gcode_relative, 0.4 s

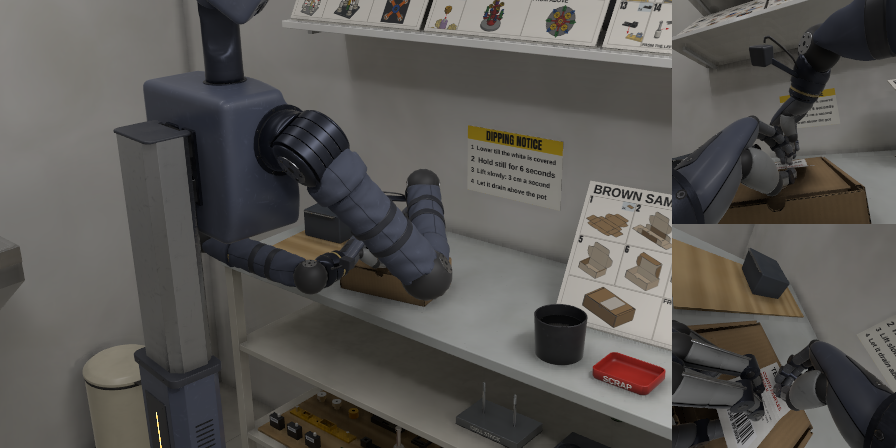R 511 -1 79, 3 2 -100, 59 81 3, 0, tips 16 40 124, 21 54 125, 4 55 125, -13 57 122, -28 59 110. L 436 -23 98, 85 -26 -46, -53 -40 -75, 21, tips 14 -28 124, 24 -64 125, 6 -64 126, -10 -41 65, -22 -40 59. Base. Camera -806 -1396 878, 58 73 -36, 77 -63 -4

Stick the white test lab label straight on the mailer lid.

T1 G91 G1 X0.0 Y0.0 Z0.0 A0.0 B0.0 C0.0 S1.6
T1 M100 (thumb) -0.2 -1.0 0.0
T1 M100 (index) 0.1 1.1 0.3
T1 M100 (middle) 0.0 1.0 -0.1
T2 G91 G1 X-21.9 Y17.0 Z7.7 A0.0 B0.0 C0.0 S19.5
T2 M100 (thumb) 0.4 -1.0 0.0
T2 M100 (ring) 0.0 1.1 0.2
T2 M100 (little) 0.4 1.1 2.0
